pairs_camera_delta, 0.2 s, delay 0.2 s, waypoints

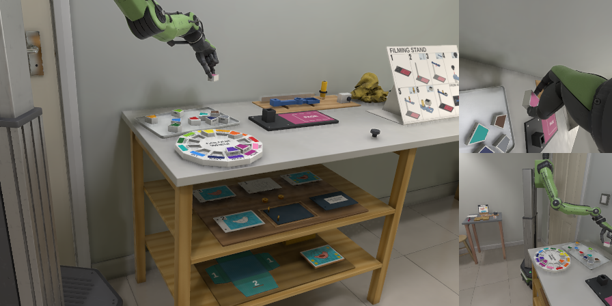R -68 -301 1586, 35 90 26, 24 -36 90, 18, tips 15 24 124, 16 68 125, 6 45 62, -10 43 56. Base. Camera 488, 6 -92 -38

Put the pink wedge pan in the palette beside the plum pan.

position x=+37 y=+47 z=-59 rotation rx=-2.4 ry=+12.6 rz=+8.4 grip=-15 thumb thumb_x=+1 thumb_y=+14 thumb_z=-3 index index_x=+1 index_y=-12 index_z=-3 middle middle_x=+0 middle_y=+0 middle_z=+0 ring ring_x=+0 ring_y=-1 ring_z=+1 | base forward=+0 left=+0 turn_left=+0.0
